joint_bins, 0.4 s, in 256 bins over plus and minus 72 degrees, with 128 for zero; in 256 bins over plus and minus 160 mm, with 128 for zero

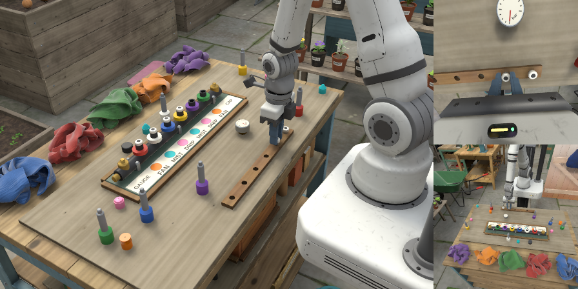R joints 15 26 140 0 14 -22, 382 -84 45, 0 0 -100, 12 -99 0, 18. Torso joints 537. Base. Camera -104 746 752, 51 -61 -61, -78 -62 -4

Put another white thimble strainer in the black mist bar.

125 117 117 128 150 132 35 128 128 128 128
